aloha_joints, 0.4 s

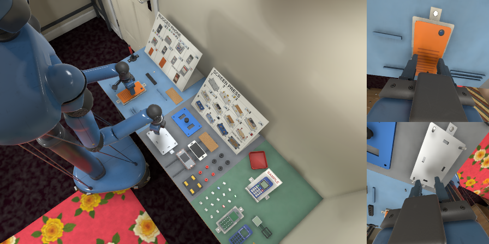R joints 12 -14 118 0 -104 42, 366 -271 90, -1 0 -100, -81 -59 0, 36. L joints -27 -6 103 -1 -97 26, 391 72 47, 0 0 -100, -1 -100 0, 52. Torso joints 792. Base. Camera 151 -775 1407, 25 31 -92, 79 -62 0
[-0.465, -0.102, 1.805, -0.010, -1.684, 0.458, 0.55, 0.212, -0.240, 2.066, 0.005, -1.808, 0.726, 0.38, 0.792, 0.000, 0.000, 0.000]

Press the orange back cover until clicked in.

[-0.461, -0.103, 1.831, -0.009, -1.710, 0.454, 0.74, 0.211, -0.240, 2.066, 0.005, -1.808, 0.726, 0.38, 0.792, 0.000, 0.000, 0.000]
